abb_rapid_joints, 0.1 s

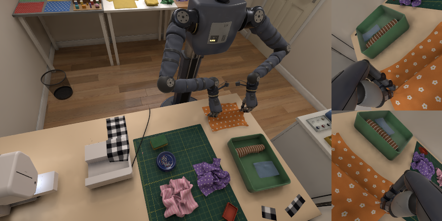R joints 56 27 -105 115 13 -81 100, 395 -32 812, -3 2 -100, 100 7 -3, 0, tips 13 39 125, 18 49 125, 4 49 125, -12 47 121, -28 49 109. L joints 33 56 -76 121 12 -60 70, 410 185 812, -3 -2 -100, -99 16 3, 0, tips 14 -41 124, 25 -49 125, 4 -51 126, -13 -48 122, -28 -49 109. Torso joints 759. Base. Camera 874 -573 1677, -54 23 -81, 28 96 8
T_ROB_R: MoveAbsJ [56.0,27.2,-104.9,115.3,12.9,-80.9,99.6], vmax, fine, tool0;
T_ROB_R: g_MoveTo 0.0;
T_ROB_R: Set_thumb [13.3,39.4,125.1];
T_ROB_R: Set_index [17.7,49.5,125.0];
T_ROB_R: Set_middle [4.4,49.1,124.7];
T_ROB_R: Set_ring [-12.2,46.9,121.4];
T_ROB_R: Set_little [-27.9,48.9,109.3];
T_ROB_L: MoveAbsJ [32.7,56.1,-76.0,121.1,11.8,-59.5,70.2], vmax, fine, tool0;
T_ROB_L: g_MoveTo 0.0;
T_ROB_L: Set_thumb [14.2,-41.0,124.3];
T_ROB_L: Set_index [25.1,-48.9,125.3];
T_ROB_L: Set_middle [4.1,-51.1,125.6];
T_ROB_L: Set_ring [-12.7,-47.5,122.0];
T_ROB_L: Set_little [-28.0,-49.0,109.4];
Set_torso [759.0];
Set_base [0.0,0.0,0.0];

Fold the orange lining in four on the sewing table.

T_ROB_R: MoveAbsJ [57.1,27.9,-103.4,118.2,15.3,-83.0,98.7], vmax, fine, tool0;
T_ROB_R: Set_thumb [17.9,64.1,115.3];
T_ROB_R: Set_index [19.9,35.5,119.3];
T_ROB_R: Set_middle [4.9,45.1,122.6];
T_ROB_R: Set_little [-27.8,49.1,109.3];
T_ROB_L: MoveAbsJ [33.9,57.4,-75.2,124.3,14.8,-62.0,69.3], vmax, fine, tool0;
T_ROB_L: Set_thumb [17.3,-63.8,114.6];
T_ROB_L: Set_index [20.0,-36.7,119.8];
T_ROB_L: Set_middle [4.6,-44.4,122.2];
T_ROB_L: Set_little [-27.9,-49.7,109.3];
Set_base [-0.1,0.0,0.0];
